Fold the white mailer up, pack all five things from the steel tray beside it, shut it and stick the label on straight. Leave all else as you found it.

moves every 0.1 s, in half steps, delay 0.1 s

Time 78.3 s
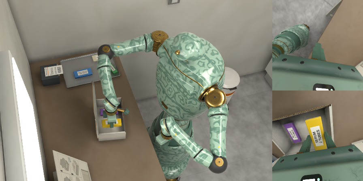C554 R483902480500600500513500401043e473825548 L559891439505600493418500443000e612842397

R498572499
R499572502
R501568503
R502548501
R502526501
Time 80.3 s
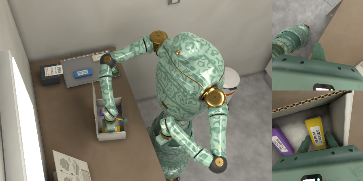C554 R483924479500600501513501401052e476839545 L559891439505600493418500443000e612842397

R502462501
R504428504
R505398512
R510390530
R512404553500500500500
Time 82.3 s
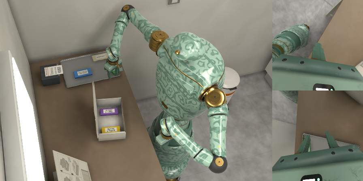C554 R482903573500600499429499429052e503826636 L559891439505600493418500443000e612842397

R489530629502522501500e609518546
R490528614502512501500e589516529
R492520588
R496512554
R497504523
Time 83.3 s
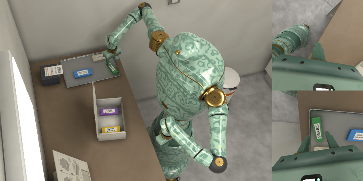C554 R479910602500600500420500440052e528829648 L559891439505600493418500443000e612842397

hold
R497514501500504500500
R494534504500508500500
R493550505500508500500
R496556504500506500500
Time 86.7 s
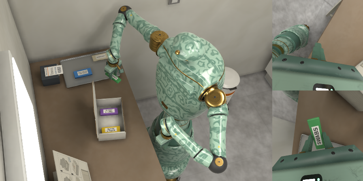C554 R483900559499600500446500416033e493825628 L559891439505600493418500443000e612842397

R511472376500436500500e405484386
R508476372500438500500e413476374
R504482370498442499500
R500490370498448499500
R497496371498456499500
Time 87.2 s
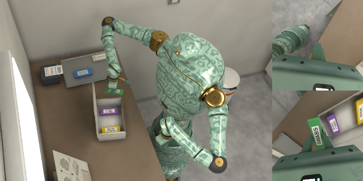C554 R485895529500600501492501400033e475821602 L559891439505600493418500443000e612842397

R495504370497468501500
R495510375497480501500
R495512399
R495510426
R495506462
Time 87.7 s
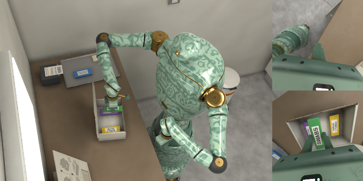C554 R485897499500600501513501401033e469822569 L559891439505600493418500443000e612842397

hold
R497500501
R499500502500500500500
R497502501
R488514501
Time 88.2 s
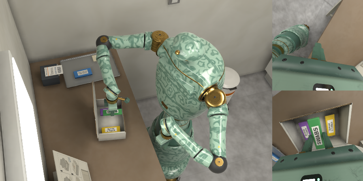C554 R484898496500600500513500401033e470823565 L559891439505600493418500443000e612842397

R479532501
R484560501
R491582500
R497596501
R500590500
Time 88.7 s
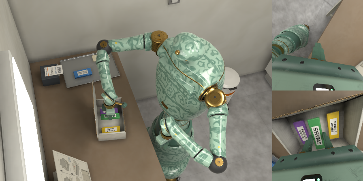C554 R481912496500600500513500401033e470831563 L559891439505600493418500443000e612842397

R502564501
R500530500
R499510502
hold
hold
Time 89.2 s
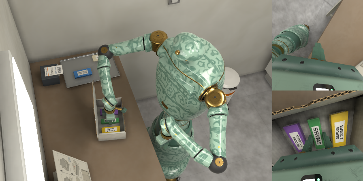C554 R481923496500600500513500401033e472839562 L559891439505600493418500443000e612842397

hold
R502498501500500500510
R502498501500500500509
hold
R500500500
R500486500
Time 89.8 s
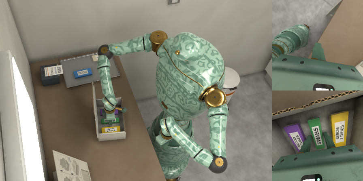C554 R481923496500600500513500401042e472839562 L559891439505600493418500443000e612842397

R500460500
R502426501
R508398502
R513392515
R513408540
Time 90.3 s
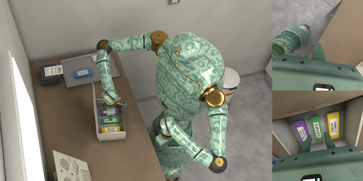C554 R482906496500600499513499401042e470831564 L559891439505600493418500443000e612842397

R508438573
R501468606
R494490624503498499532
R488500628503496499500
R482504630502494501500
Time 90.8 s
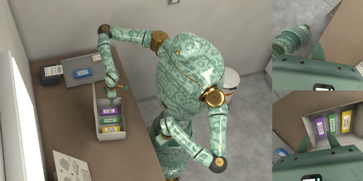C554 R481895520500600500514500401073e470822586 L559891439505600493418500443000e612842397

R479506628500492500500
R477508627503492499500
R476510629503492499500
R474512628503490499500
R474512628502490501500
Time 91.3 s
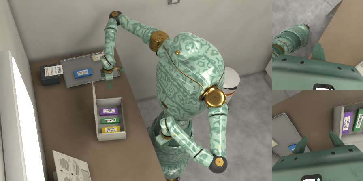C554 R475897552500600499521499402074e485824619 L559891439505600493418500443000e612842397

R474512628502490501500
R474512628502490501500
R472514627503492499500
R472514627503492499500e572504543
R472514627502492501500e569508537
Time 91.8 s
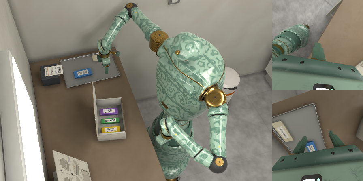C554 R468900585500600499529499404074e507824639 L559891439505600493418500443000e612842397

R473512625502494501500e560510528
R473512625502496501500
R475514626
R475512613
R480508589502500501500e513508504
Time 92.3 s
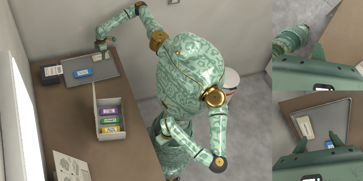C554 R460904617500600499533499406074e522826646 L559891439505600493418500443000e612842397

R488504556
R495502524
hold
hold
hold
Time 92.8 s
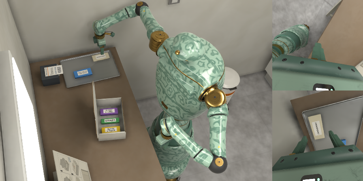C554 R458905627500600500534500406074e523827647 L559891439505600493418500443000e612842397

R499514502
R497530501
R496550503
R496564504500502500500
R496572503
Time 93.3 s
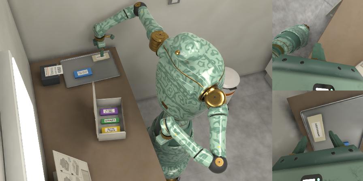C554 R457913627500600500533500406074e521827646 L559891439505600493418500443000e612842397

R497566501
R499544502
R502520501
R502512501499500502477
R502512501498500499500
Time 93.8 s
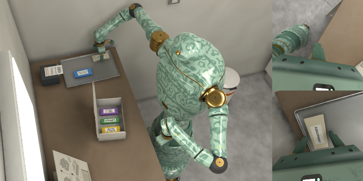C554 R457923627499600501533501406074e514827643 L560891439505600493418500443000e612842397

hold
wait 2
R504512497495500497494
hold
hold
R504486497
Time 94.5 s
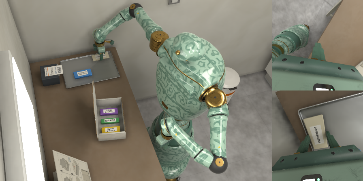C554 R456923628499600502533502405055e514827643 L560891439505600493418500443000e612842397

R504460493
R507438472498500499500
R517432444
R526446412
R529464389500502500500
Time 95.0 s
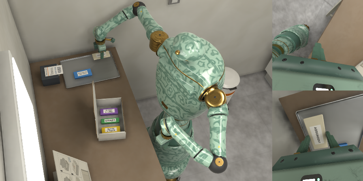C554 R459911620499600500533500405055e519826645 L560891439505600493418500443000e612842397

R531474379500504500500e477498493
R533476376498506499500e466504483
R533474376498508499500
R535476377499508497500
R532476377498508499500
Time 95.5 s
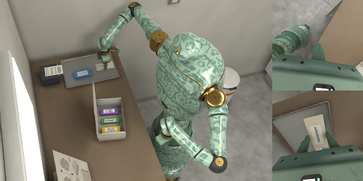C554 R468905589499600500528500404055e512825642 L559891439505600493418500443000e612842397

R532476377498510499500
R531478379500510500500
R530478377500510500500
R530478377498510499500e413496414
R528480377498510499500
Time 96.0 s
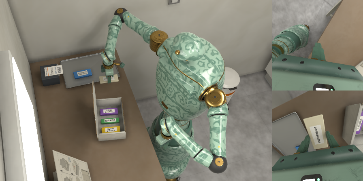C554 R476899557500600501519501402055e492825628 L559891439505600493418500443000e612842397

R524480376498508499500
R521486377498506499500
R516492374497504501500
R510500377
R502506398
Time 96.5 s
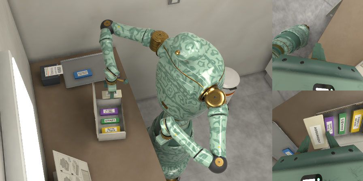C554 R482896525500600501513501401055e473823597 L559891439505600493418500443000e612842397

R498508428
R496506462
R497502487498502499500
R500500500
hold
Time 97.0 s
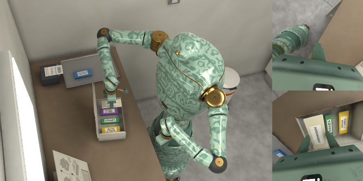C554 R482897512500600500513500401055e470824581 L559891439505600493418500443000e612842397

hold
hold
R489512499
R480528499
R483550498
R491566500
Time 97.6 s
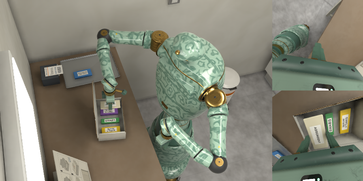C554 R480901511500600500513500401055e470826581 L559891439505600493418500443000e612842397

R496574500499498502500
R498574499
R500552500
R502526501
R502508501
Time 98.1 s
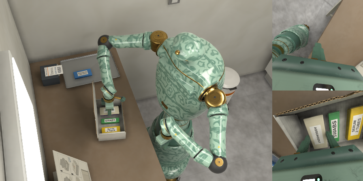C554 R479918511500600500513500401055e470836578 L559891439505600493418500443000e612842397

R502502501
hold
hold
R500500500500500500510
R500500500500500500509
hold
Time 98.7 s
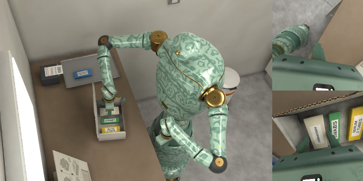C554 R479919511499600500513500401065e471836578 L559891439505600493418500443000e612842397

hold
R502484501
R503456499
R505426494
R512406490
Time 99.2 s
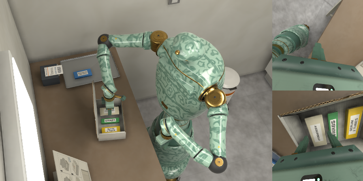C554 R479913511500600500513500401064e470834579 L559891439505600493418500443000e612842397

R511404510
R505422552
R490444591501498498500
R474466615501496498500
R460478621501494498512
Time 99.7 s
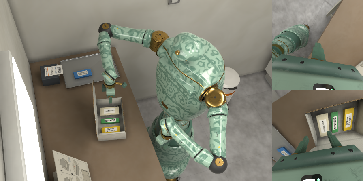C554 R479893522500600499514499401064e471823590 L559891439505600493418500443000e612842397

R451484621503490499500
R444488617502488501500
R437494616502488501500
R430504613502488501500
R423512605502488501500
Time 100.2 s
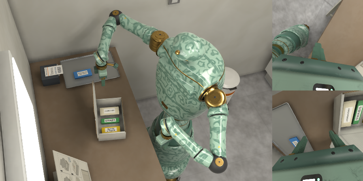C554 R464890552500600499523499403076e485823619 L559891439505600493418500443000e612842397

R415518598502488501500
R412522595502490501500
R411526594502492501500
R411526594502494501500
R420522583
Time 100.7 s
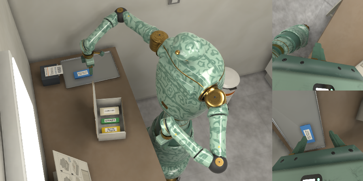C554 R439896579501600499533499406076e491825627 L559891439505600493418500443000e612842397

R437518564
R460510540
R482504518
hold
R499500502
